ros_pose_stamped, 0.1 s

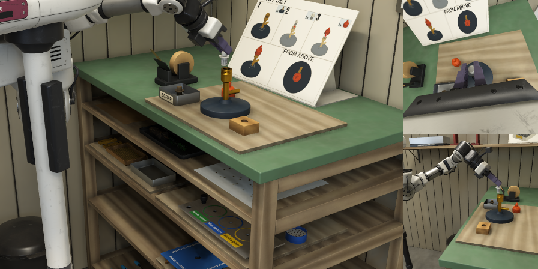R 737 -138 186, 72 -20 -66, -27 -96 0, 15. Base. Camera -562 -996 556, 76 54 -37, 59 -81 2
pose: {position: {x: 0.7373, y: -0.1378, z: 0.1865}, orientation: {x: 0.903, y: -0.124, z: 0.407, w: 0.055}}
gripper: {position: 0.0146}
base: {forward: 0.0000, left: 0.0000, turn_left: 0.000}

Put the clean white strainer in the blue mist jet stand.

pose: {position: {x: 0.7423, y: -0.1397, z: 0.1855}, orientation: {x: 0.903, y: -0.124, z: 0.407, w: 0.055}}
gripper: {position: 0.0001}
base: {forward: 0.0001, left: 0.0000, turn_left: 0.000}
